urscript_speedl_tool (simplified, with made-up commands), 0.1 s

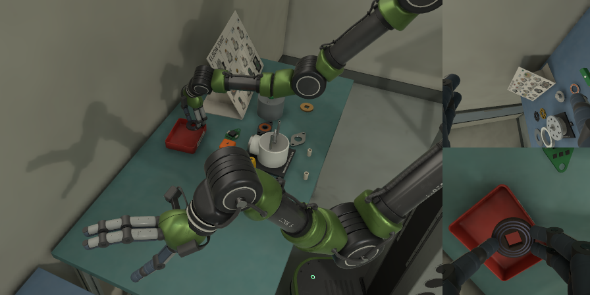R -101 977 1140, 1 100 -1, 66 -1 -75, 37, tips 0 -29 145, 12 24 146, -12 24 147. L -166 576 336, -92 32 -23, 31 95 8, 126, tips 0 75 145, 12 -74 147, -12 -74 147. Base. Camera 1888, 0 70 72, 100 0 0

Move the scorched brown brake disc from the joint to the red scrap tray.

right: speedl(in_tool([0.000, 0.000, 0.000, 0.00, 0.00, 0.00]), a=5)
right: rq_move(211)
right: set_thumb([0.000, 0.000, 0.000])
right: set_index([0.000, 0.000, 0.000])
right: set_middle([0.000, 0.000, 0.000])
left: speedl(in_tool([0.000, 0.000, 0.000, 0.00, 0.00, 0.00]), a=5)
left: rq_move(0)
left: set_thumb([0.000, 0.000, 0.000])
left: set_index([0.000, 0.000, 0.000])
left: set_middle([0.000, 0.000, 0.000])
set_base([0.099, 0.015, 0.00])
